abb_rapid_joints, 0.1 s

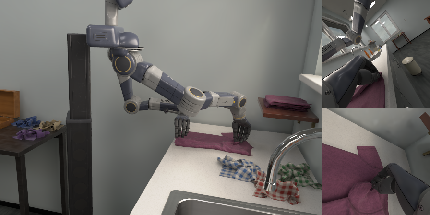R joints 29 66 -79 52 73 -55 -18, 640 -165 941, -11 -8 -99, 79 60 -14, 0, tips 15 43 124, 22 51 126, 7 50 126, -13 47 122, -28 49 109. L joints 1 21 -24 68 83 -91 -93, 354 -87 943, -24 -56 -79, 32 72 -61, 0, tips 15 -51 123, 16 -64 126, 4 -43 123, -13 -47 122, -28 -48 109. Torso joints 697. Base. Camera -73 -1368 1442, 25 93 -25, 97 -24 5
T_ROB_R: MoveAbsJ [28.6,65.7,-79.0,51.7,73.0,-55.2,-17.9], vmax, fine, tool0;
T_ROB_R: g_MoveTo 0.0;
T_ROB_R: Set_thumb [15.0,42.9,124.4];
T_ROB_R: Set_index [22.2,50.9,125.9];
T_ROB_R: Set_middle [6.6,50.2,126.5];
T_ROB_R: Set_ring [-12.6,46.9,121.8];
T_ROB_R: Set_little [-27.6,48.8,109.2];
T_ROB_L: MoveAbsJ [0.8,21.5,-24.3,67.9,83.4,-91.1,-93.2], vmax, fine, tool0;
T_ROB_L: g_MoveTo 0.0;
T_ROB_L: Set_thumb [15.4,-50.8,122.9];
T_ROB_L: Set_index [16.1,-64.0,126.0];
T_ROB_L: Set_middle [4.5,-43.0,123.4];
T_ROB_L: Set_ring [-12.8,-46.8,121.8];
T_ROB_L: Set_little [-28.0,-48.5,109.4];
Set_torso [696.6];
Set_base [0.0,0.0,0.0];

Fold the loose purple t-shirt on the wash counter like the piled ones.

T_ROB_R: MoveAbsJ [28.5,65.4,-78.9,51.2,73.1,-55.1,-18.4], vmax, fine, tool0;
T_ROB_R: Set_thumb [21.1,81.9,101.3];
T_ROB_R: Set_index [18.1,27.3,113.9];
T_ROB_R: Set_middle [4.6,37.1,119.5];
T_ROB_R: Set_ring [-12.6,46.8,121.8];
T_ROB_R: Set_little [-27.1,48.5,109.5];
T_ROB_L: MoveAbsJ [1.4,21.2,-23.9,67.7,83.6,-91.6,-93.4], vmax, fine, tool0;
T_ROB_L: g_MoveTo 0.4;
T_ROB_L: Set_thumb [20.2,-84.6,101.7];
T_ROB_L: Set_index [19.6,-38.5,116.1];
T_ROB_L: Set_middle [4.9,-36.1,118.7];
T_ROB_L: Set_little [-27.9,-48.4,109.4];
Set_base [0.0,0.1,0.0];
